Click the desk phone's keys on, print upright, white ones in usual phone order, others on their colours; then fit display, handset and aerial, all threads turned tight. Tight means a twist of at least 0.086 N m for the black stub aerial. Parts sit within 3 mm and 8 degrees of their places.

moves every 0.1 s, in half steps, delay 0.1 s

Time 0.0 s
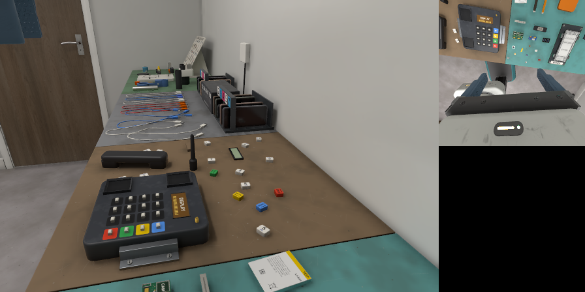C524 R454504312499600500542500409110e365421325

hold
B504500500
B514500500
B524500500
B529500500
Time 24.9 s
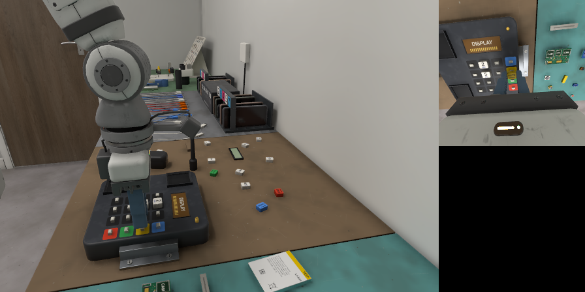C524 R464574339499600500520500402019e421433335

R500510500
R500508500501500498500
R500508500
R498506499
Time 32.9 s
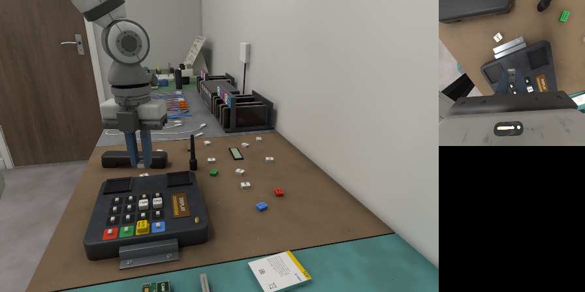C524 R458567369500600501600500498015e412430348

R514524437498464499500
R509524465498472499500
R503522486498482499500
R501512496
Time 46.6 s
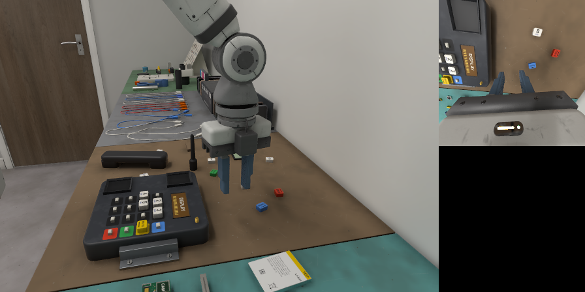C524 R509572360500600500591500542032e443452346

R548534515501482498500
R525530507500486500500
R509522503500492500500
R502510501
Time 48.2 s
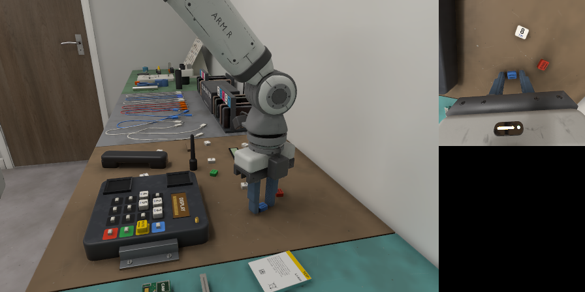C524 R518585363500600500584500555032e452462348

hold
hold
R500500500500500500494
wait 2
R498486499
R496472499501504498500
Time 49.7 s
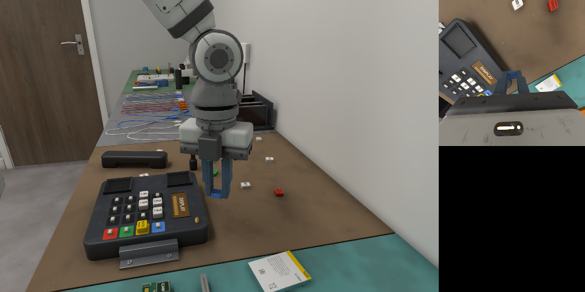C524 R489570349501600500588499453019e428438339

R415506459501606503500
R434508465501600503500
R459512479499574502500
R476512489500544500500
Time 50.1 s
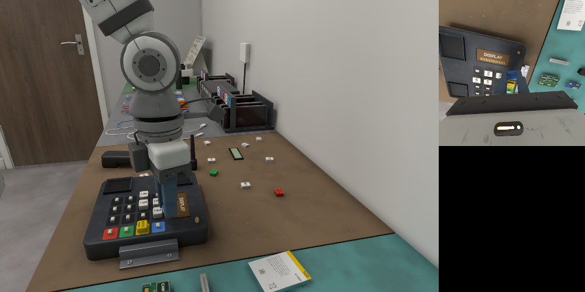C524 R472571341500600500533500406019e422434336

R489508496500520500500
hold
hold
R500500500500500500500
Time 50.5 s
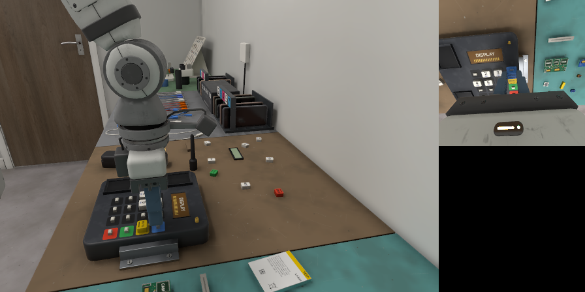C524 R470573340500600500520500402019e422434336

R500502500
R500506500
R502510501
R502512501
R500510500
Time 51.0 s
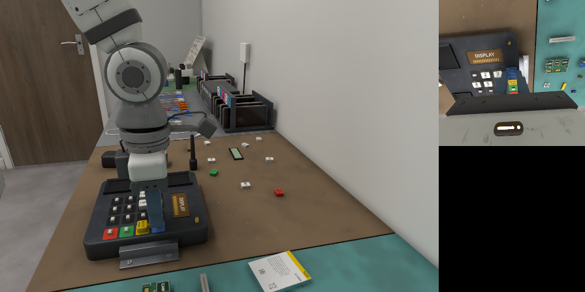C524 R471574340500600500520500402019e424435336

R500508500
R500508500
R500506500
hold
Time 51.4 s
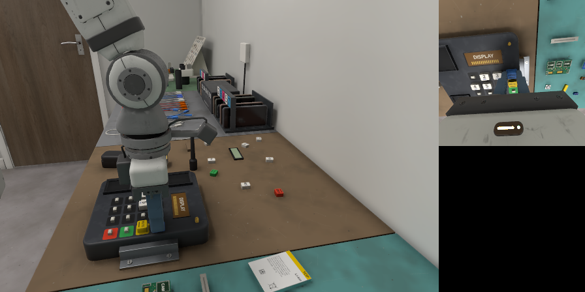C524 R471576340500600500520500402019e425436336

hold
R500502500500500500510
R500502500500500500504
R500500500
R500490500
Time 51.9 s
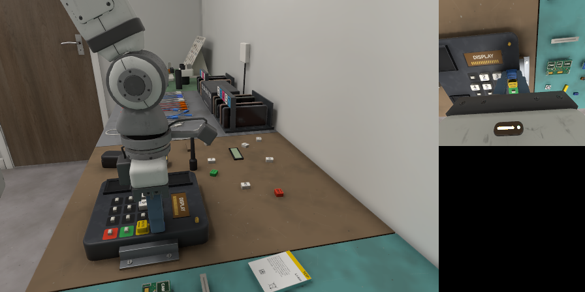C524 R471576340500600500520500402024e425436336

R500480500
R503484486
R506496472
R506506479
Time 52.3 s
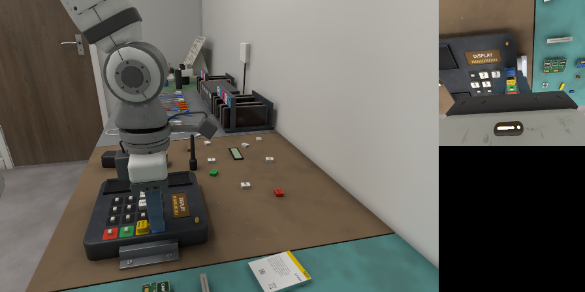C524 R471573337500600500520500402023e423435334

R503514492
R500522500
R500528500
R500530500
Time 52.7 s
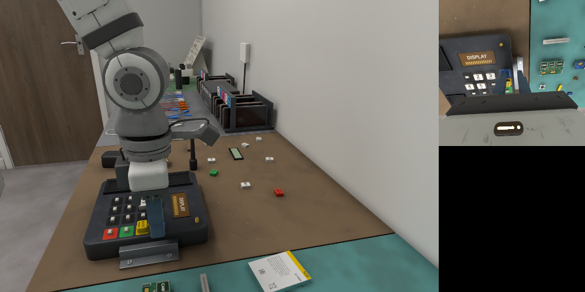C524 R471575336501600501520501402023e425436333

R500528500
R501516498
R501504498
R500500500
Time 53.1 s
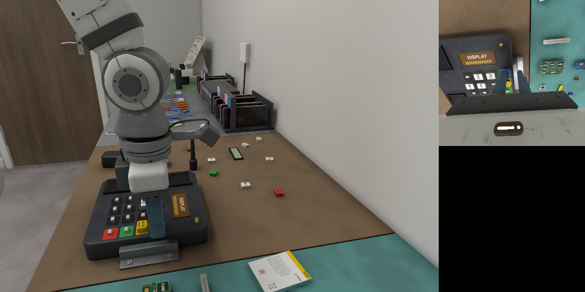C524 R471575336500600501520501402024e425436333

hold
hold
R503490503
R509482512500500500505
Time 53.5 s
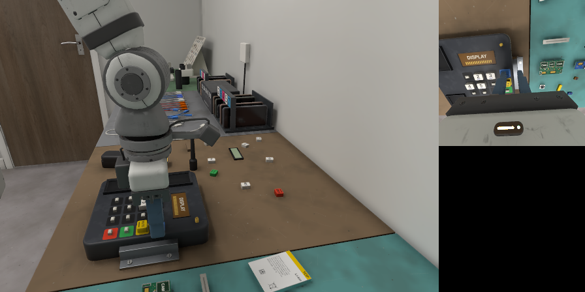C524 R471575336500600500520500402023e425436334

R524482532500504500500
R540488553500508500500
R558492576500510500500
R570494594500510500500
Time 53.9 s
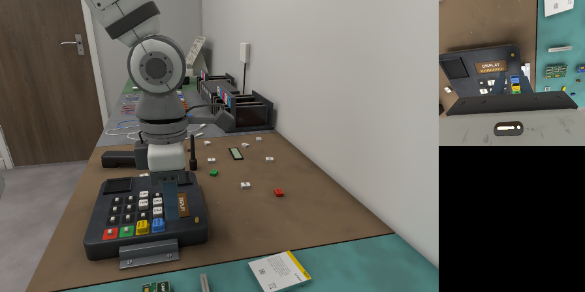C524 R480571347500600500515500401028e426437339

R577494604500512500500
R579496605500512500500
R579498605503512499500
R579500605503512499500
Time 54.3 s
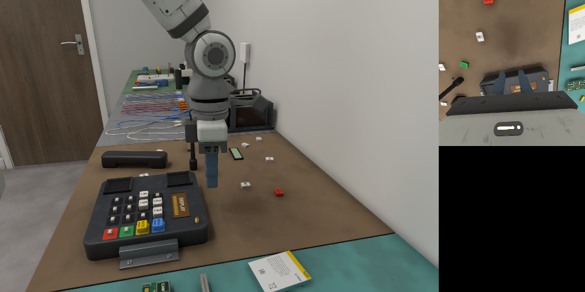C524 R497570370500600500506500400028e435445350

R579502605500512500500
R579502605500512500500
R579506605503512499500
R577508604503510499500
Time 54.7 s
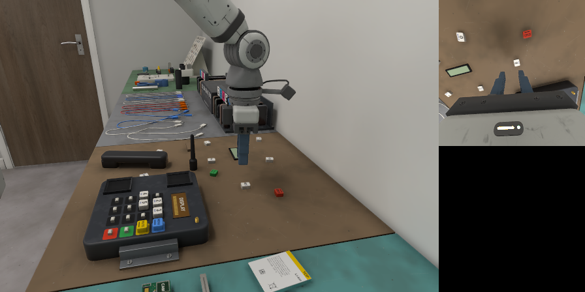C524 R512571390499600499498499400028e442455359

R573514599501510498500
R566520588501512498500
R554526568503512499500
R541528551503512499500
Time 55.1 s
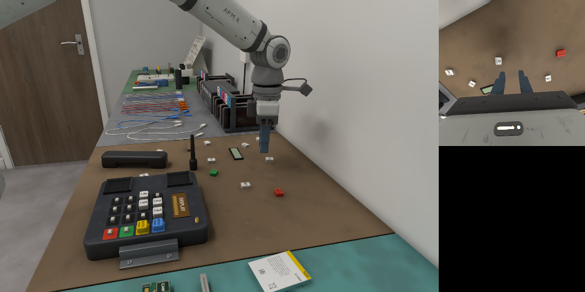C524 R528575412500600500489500401028e453478373

R525526530501508498500
R510522514500504500500
R503512503
hold
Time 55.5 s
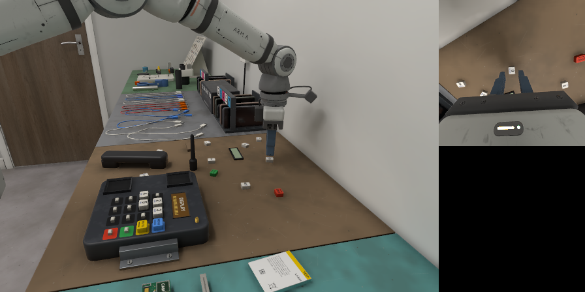C524 R531579416500600500485500401028e455486375

hold
hold
R500514500501498498500
R503526499501496498500
R503528499
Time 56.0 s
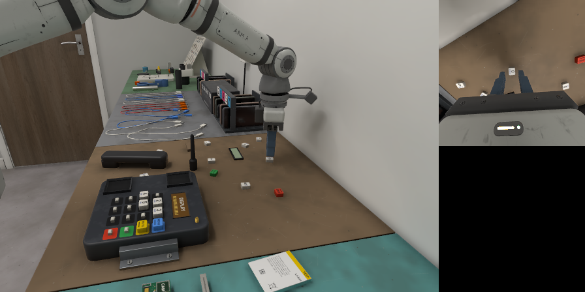C524 R531581416500600500486500401028e456487375

R501520498
R500510500
R500504500
hold
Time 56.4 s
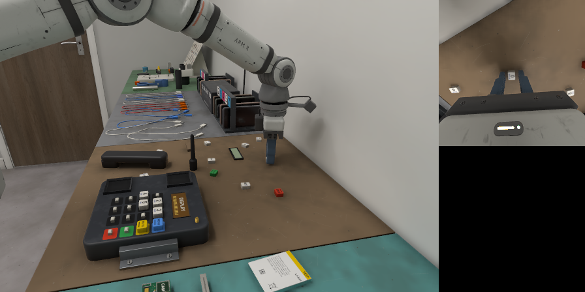C524 R532585416501600500487500401028e456489376

R498500499500500500484
hold
hold
hold
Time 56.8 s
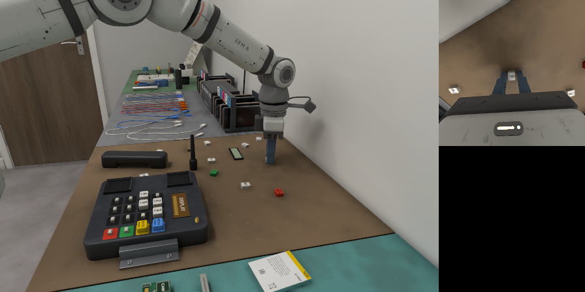C524 R531585416501600500487500401016e456489376

R500498500500500500495
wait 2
R500500500
hold
R500498500
R498486499
R497474497500496500500
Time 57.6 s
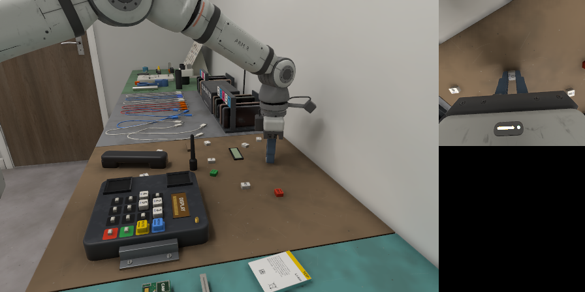C524 R532585416500600500487500401015e456488375

R483460488500484500500
R466450475500468500500
R442450455500454500500
R423458438499448502500
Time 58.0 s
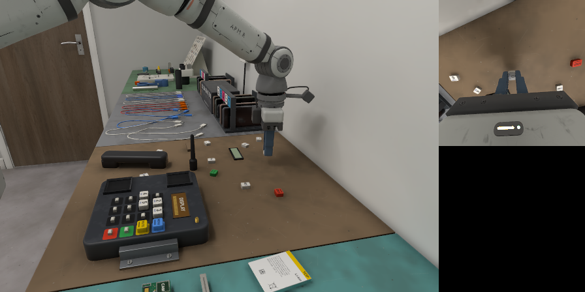C524 R526576412501600501503500400015e451473372

R409468429497446501500
R404478425497444501500
R402488424499442502500
R403492422499444502500
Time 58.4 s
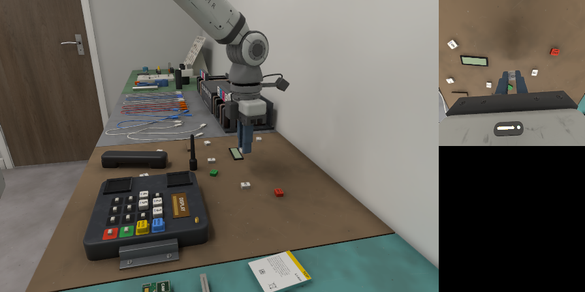C524 R510570399501600500538500408015e442457365

R403496422498444499500
R400498423498444499500
R400500423499444502500
R403500422499444502500
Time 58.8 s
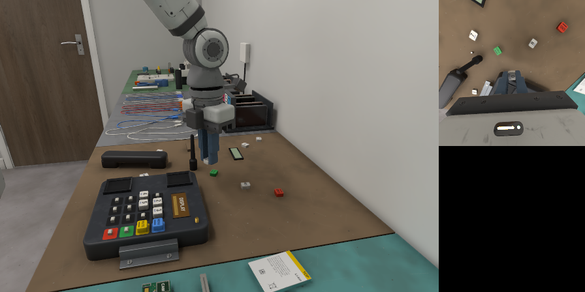C524 R486569380501600500577500436015e427440354

R405502423497444501500
R404502425498444499500
R409504429500444500500
R416506433499444502500
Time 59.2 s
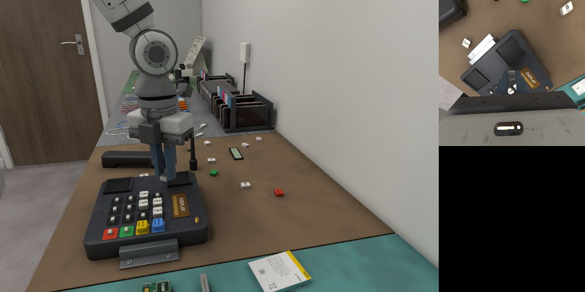C524 R467570365501600500595499468015e419434348

R431508445497442501500
R447508459498446499500
R465508473498460499500
R480508484500476500500
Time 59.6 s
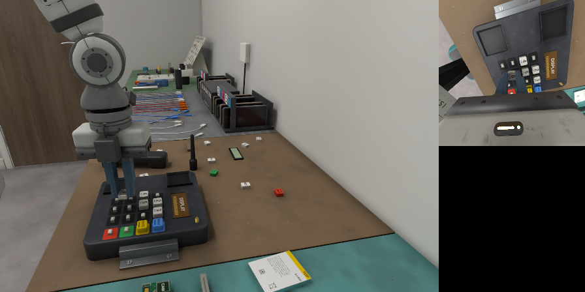C524 R451572353501600500599499512015e411429342

R492506493499488502500
hold
hold
hold
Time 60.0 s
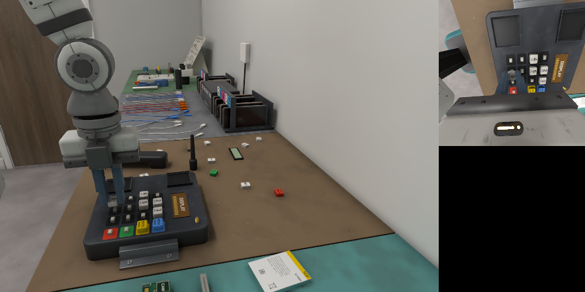C524 R449573351500600500598500520015e412429341

R500504500
R501510498
R501512498
R498510499
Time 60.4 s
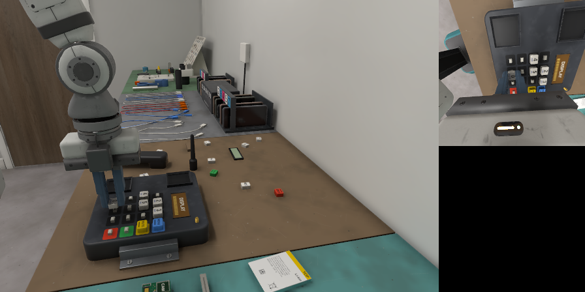C524 R449574351500600500598500520015e413430342

R498508499
R500508500
hold
hold
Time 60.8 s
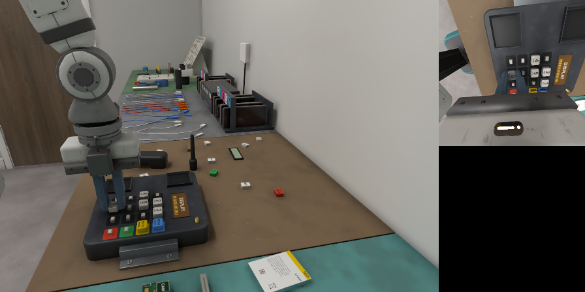C524 R449575351500600500598500520015e415431342

R500504500501500498510
R501504498500500500504
R501504498
hold
R500498500
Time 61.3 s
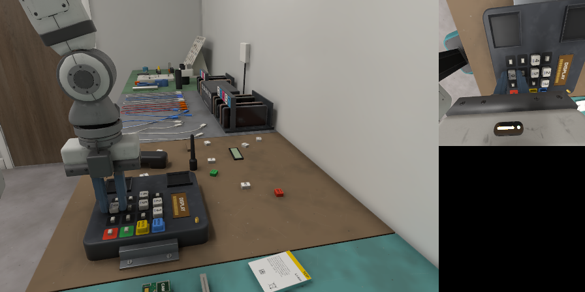C524 R449576351500600500598500520019e415431342

R500488500
R502480501
R513484505
R523496506
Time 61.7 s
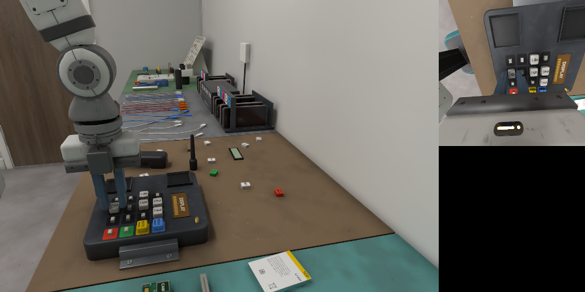C524 R450573351500600500598500520019e413430342

R519508505
R506514500
R500520500
R500528500
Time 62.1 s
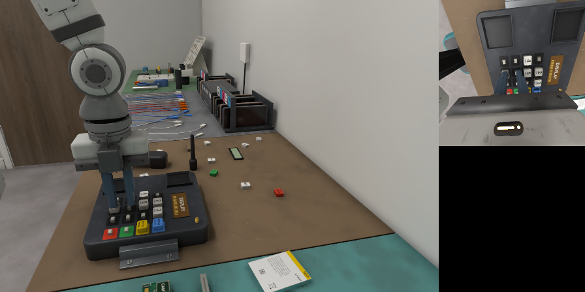C524 R453575352500600500598500520019e416431342

R500530500
R500528500
R500514500
R500502500
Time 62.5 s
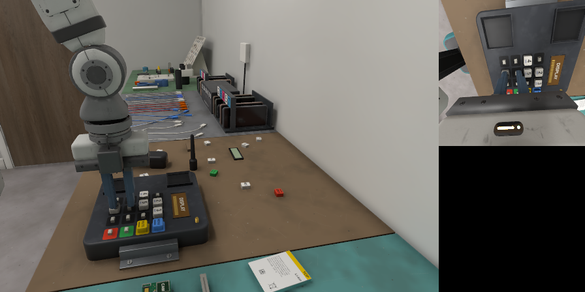C524 R453575352499600500598501520019e417432342

R500500500
hold
hold
R506490502
